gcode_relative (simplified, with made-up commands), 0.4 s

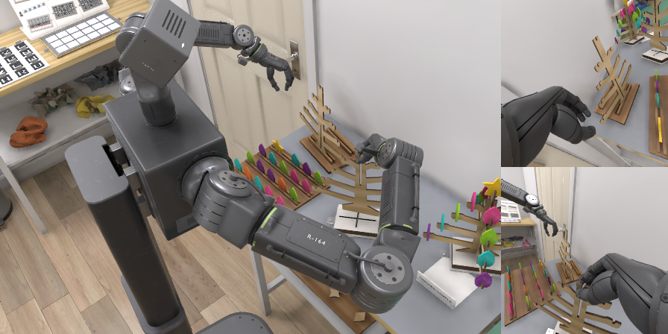R 472 -104 250, -28 49 -83, 77 63 11, 0, tips 12 33 105, 18 46 105, 3 45 105, -10 61 102, -23 63 92. L 524 357 183, -1 -20 -98, -81 57 -11, 16, tips 12 -25 104, 18 -54 105, 3 -53 105, -10 -54 102, -23 -56 92. Base. Camera -121 -842 1139, 28 67 -69, 87 -48 -13

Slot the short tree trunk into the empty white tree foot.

T1 G91 G1 X-0.2 Y0.0 Z-4.0 A0.0 B0.0 C0.0 S0.4
T1 M100 (thumb) -0.4 -4.1 1.4
T1 M100 (index) 0.1 3.9 1.3
T1 M100 (middle) 0.5 7.6 2.7
T2 G91 G1 X0.0 Y0.0 Z0.0 A0.0 B0.0 C0.0 S15.3
